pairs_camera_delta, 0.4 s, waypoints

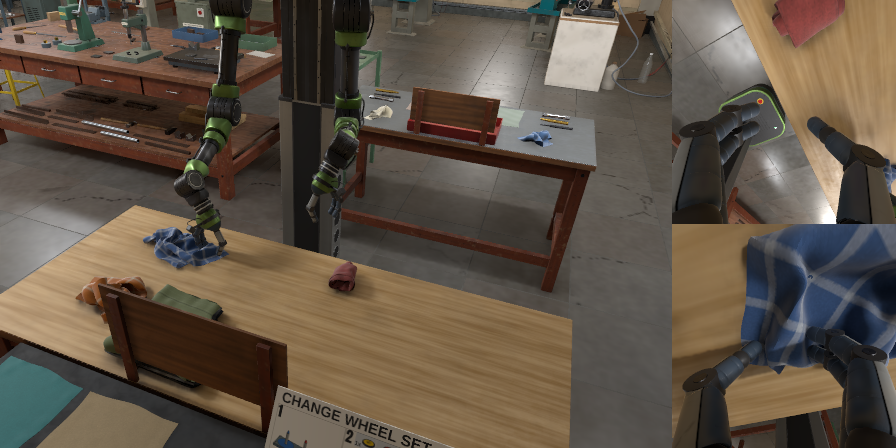R -422 83 1759, -5 84 54, -85 -32 42, 49, tips 0 -34 145, 12 33 146, -12 33 147. L -38 -29 1667, -3 85 53, -78 31 -55, 52, tips 0 35 145, 12 -34 146, -12 -35 146. Base. Camera 1832, 3 -85 -53

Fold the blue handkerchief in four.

R: position x=+0 y=+0 z=+0 grip=-11 thumb thumb_x=+0 thumb_y=+6 thumb_z=+0 index index_x=+0 index_y=-6 index_z=+0 middle middle_x=+0 middle_y=-7 middle_z=+0 | L: position x=+0 y=+0 z=+0 grip=-1 thumb thumb_x=+0 thumb_y=+0 thumb_z=+0 index index_x=+0 index_y=+0 index_z=+0 middle middle_x=+0 middle_y=+0 middle_z=+0
